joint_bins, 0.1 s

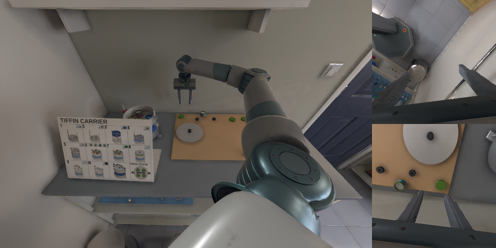R joints 90 66 -86 87 -100 90 -114, 637 -566 1018, 14 -14 -98, 72 69 0, 54. L joints 62 127 -40 129 120 -99 12, 198 554 1193, 0 0 -100, 0 100 0, 128. Torso joints 729. Base. Head -45 41. Camera 112 -59 1462, 53 -53 -66, -70 -71 0

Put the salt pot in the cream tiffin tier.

124 134 128 126 128 122 121 108 128 128 128 128 128 128 128 255 128 128 128 128 128 128
